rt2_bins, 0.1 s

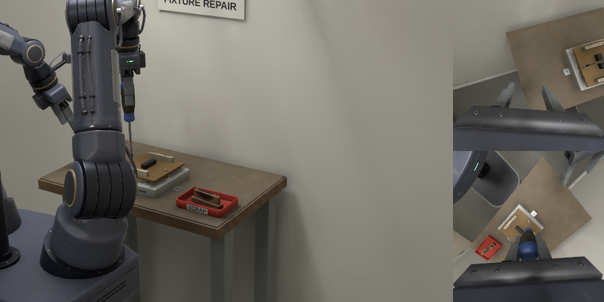R 472 56 213, 0 0 -100, 66 75 0, 29. L 461 245 119, 39 -16 -91, -37 -93 0, 58. Base. Camera -914 -1062 769, 80 48 -37, 52 -86 0

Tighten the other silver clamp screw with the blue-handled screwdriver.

0 128 128 128 128 128 170 255 128 128 128 128 128 128 120 128 128 128
